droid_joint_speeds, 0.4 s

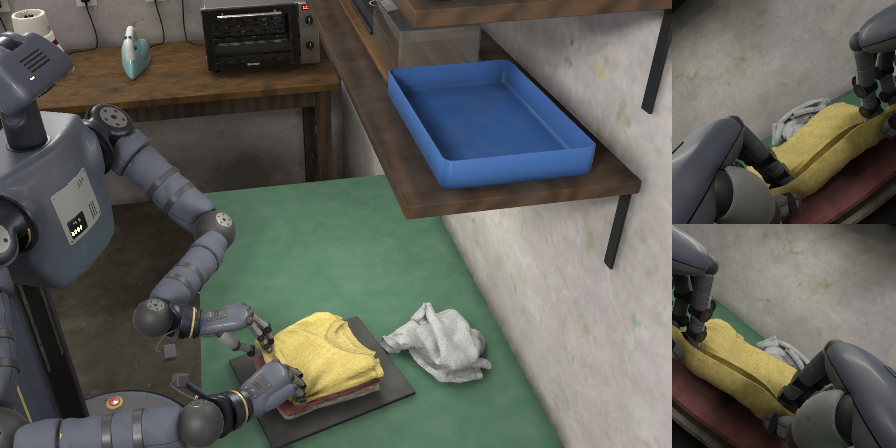R joints 39 49 -43 85 122 -40 -62, 602 -183 877, 25 54 -80, 49 65 58, 3, tips 18 37 125, 17 56 127, 4 53 127, -13 47 122, -28 49 110. L joints 54 -8 -88 88 -19 -115 100, 525 -95 877, 57 15 -81, -72 -38 -58, 3, tips 13 -36 125, 16 -54 126, 4 -54 127, -13 -49 123, -27 -49 110. Torso joints 647. Base. Camera 912 -1038 1856, -20 80 -56, 97 23 -2

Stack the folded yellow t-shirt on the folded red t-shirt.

[0.00, 0.00, 0.00, -0.01, 0.00, -0.01, 0.00, 1.00, -0.006, -0.056, 0.021, 0.002, 0.045, 0.015, -0.002, 0.037, 0.007, 0.000, 0.026, 0.003, -0.004, 0.028, 0.001, -0.01, -0.01, -0.01, -0.02, -0.01, 0.01, 0.01, 1.00, -0.006, 0.051, 0.023, 0.001, -0.044, 0.014, -0.001, -0.033, 0.008, -0.001, -0.025, 0.002, -0.004, -0.023, 0.001, 0.000, 0.000, 0.000, 0.000]
